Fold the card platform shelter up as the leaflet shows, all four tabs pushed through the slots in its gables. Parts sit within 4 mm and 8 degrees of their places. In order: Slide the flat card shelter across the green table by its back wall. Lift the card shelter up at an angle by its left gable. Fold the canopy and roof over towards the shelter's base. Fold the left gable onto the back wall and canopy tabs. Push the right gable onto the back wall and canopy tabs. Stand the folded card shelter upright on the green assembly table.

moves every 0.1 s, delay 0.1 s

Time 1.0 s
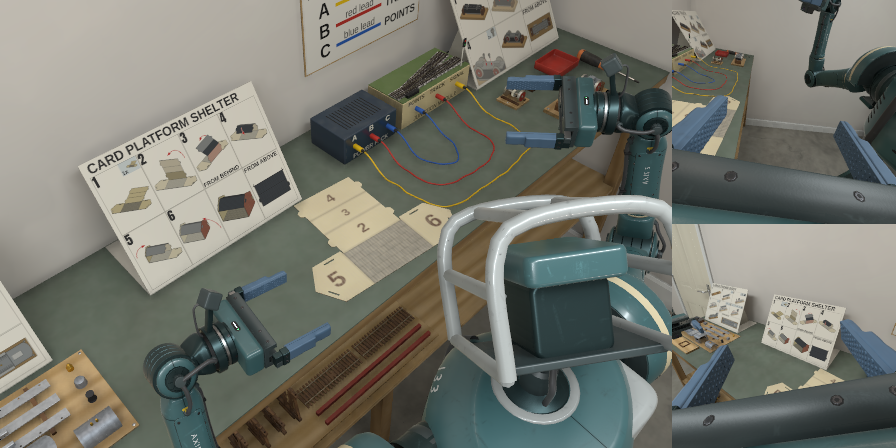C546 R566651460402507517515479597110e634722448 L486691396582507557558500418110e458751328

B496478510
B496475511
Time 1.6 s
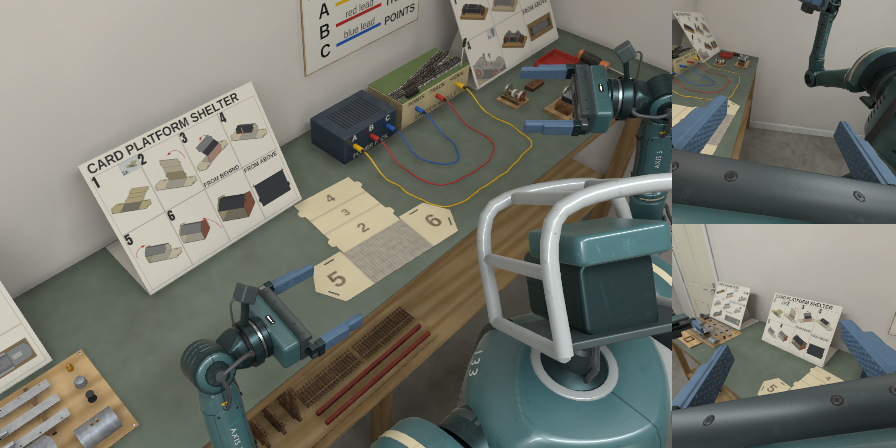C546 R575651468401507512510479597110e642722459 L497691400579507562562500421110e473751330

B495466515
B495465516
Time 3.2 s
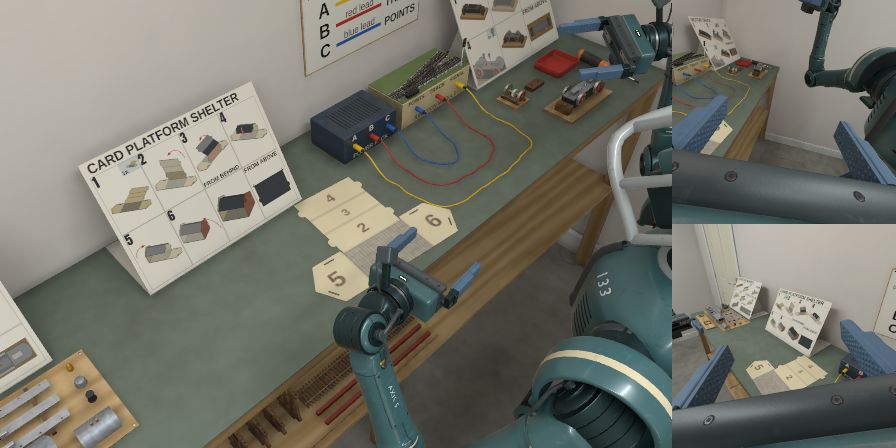C546 R604651506401507491490479597110e672722511 L542691423564507576577500436110e533751350

B494461518
B494461518
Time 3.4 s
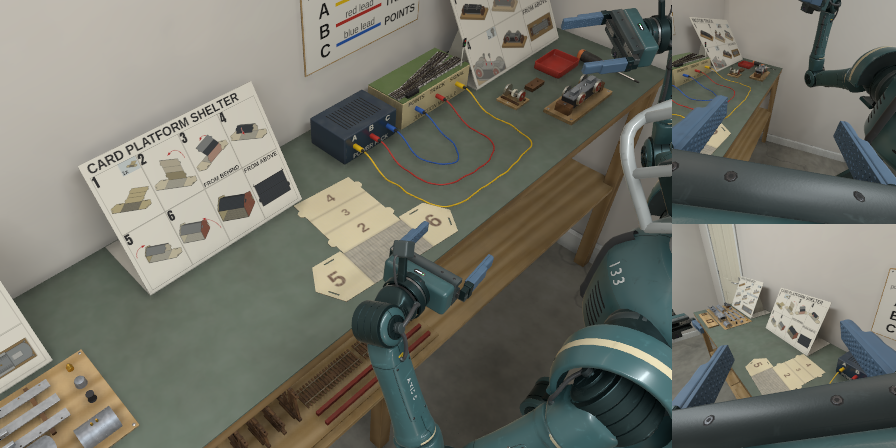C546 R607651511401507489488479597110e675722518 L547691426562507578578500438110e540751353

B494462517
B494464516
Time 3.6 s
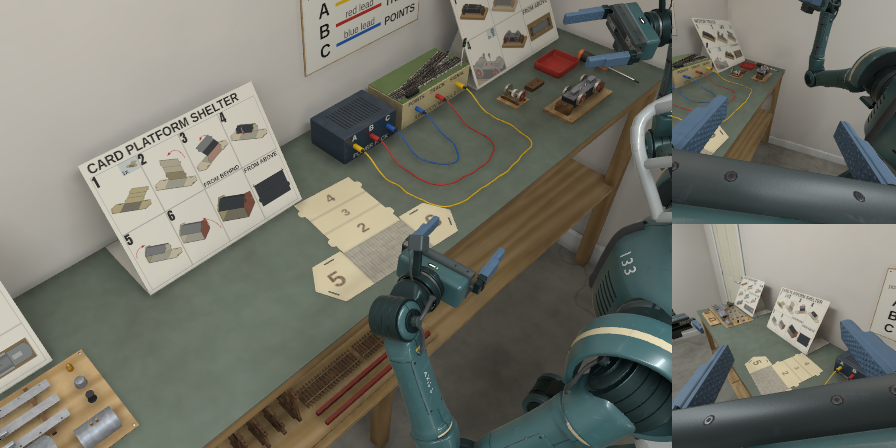C546 R610651516401507486485479597110e677722524 L553691430560507580580500440110e547751356

B494466515
B495467515
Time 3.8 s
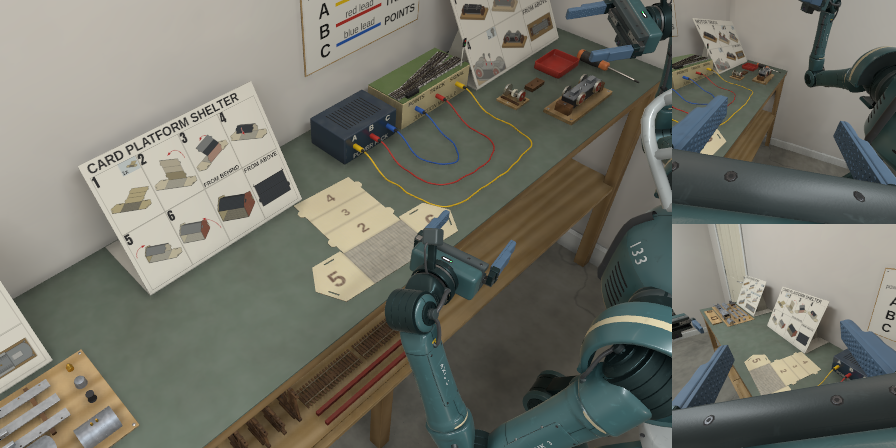C546 R612652520402507484483479596110e680722530 L557691433558507581581500442110e553751359

B495469514
B495471513
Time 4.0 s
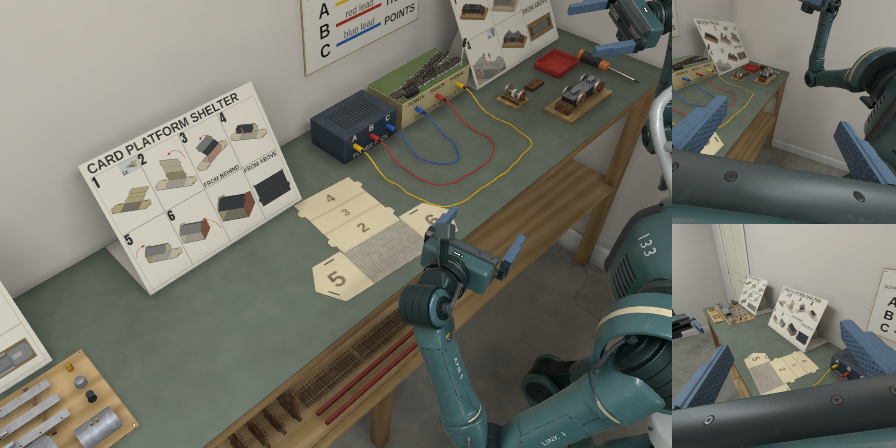C546 R614652525402507482481479596110e682722536 L561691436557507582582500443110e558751363

B495473512
B496474512
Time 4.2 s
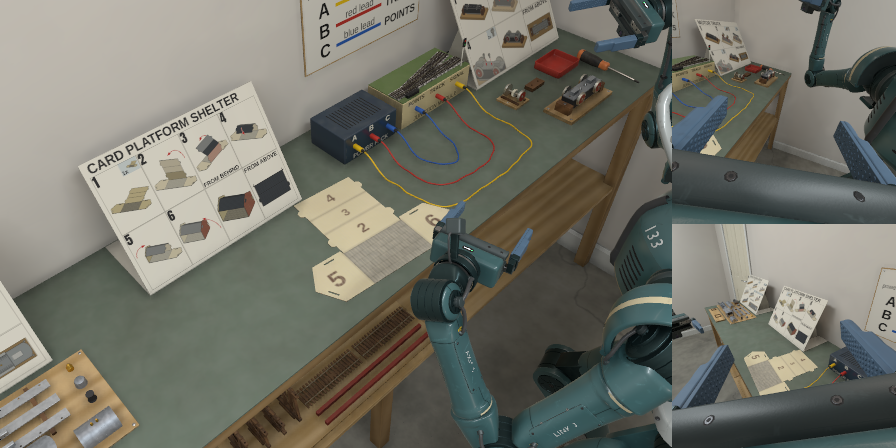C546 R616651528402507480479479596110e683722541 L564691439555507583583500445110e563751365

B497476511
B497478510
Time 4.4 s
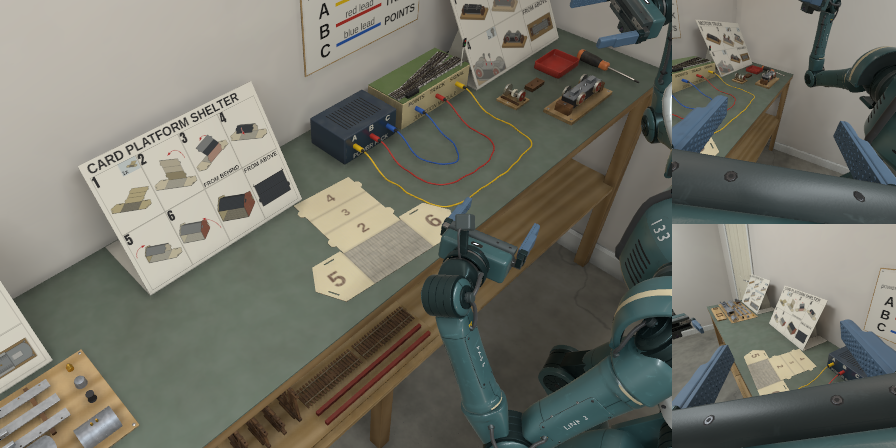C546 R618652532403507479478479595110e685722545 L567691441554507584584500446110e567751368

B497481508
B497484507
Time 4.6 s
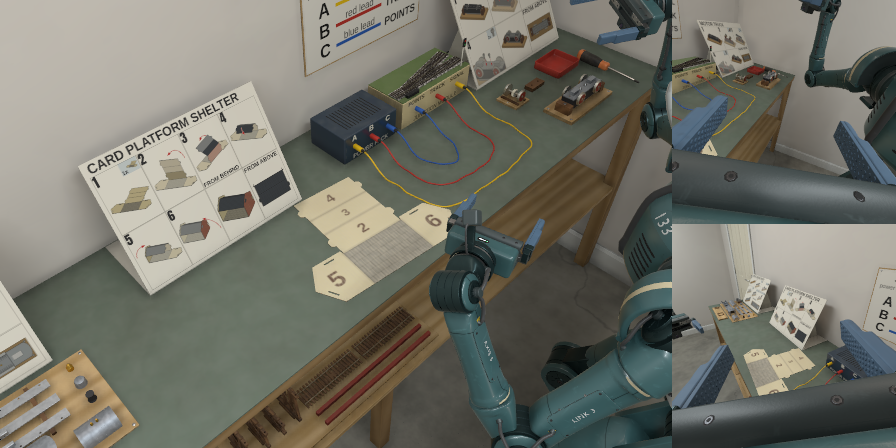C546 R619652535403507477476479595110e686722549 L570691444553507585585500447110e570751370

B497487506
B498489506
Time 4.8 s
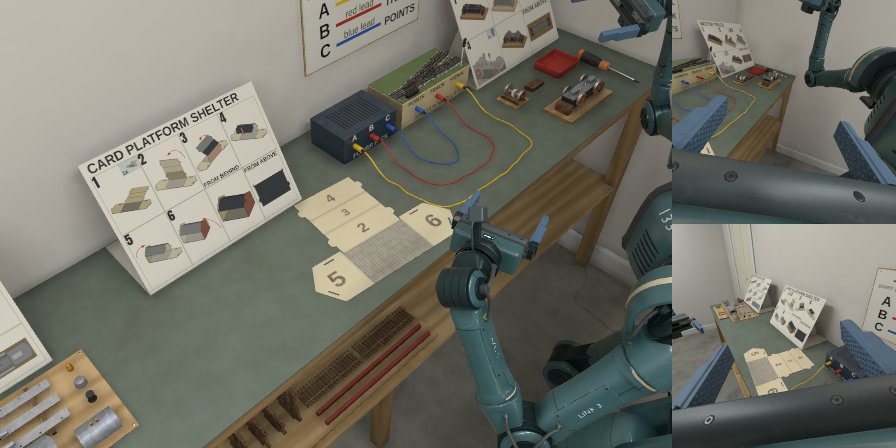C546 R620652536403507476476479595110e686722551 L571691445552507585585500448110e573751371

B499491504
B499493503
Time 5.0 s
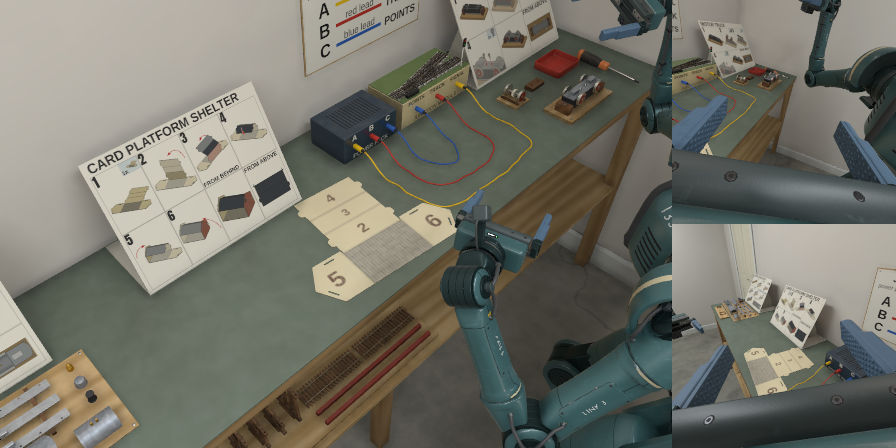C546 R620651538403507476475479595110e687722553 L573691446551507586586500449110e574751372

hold
hold
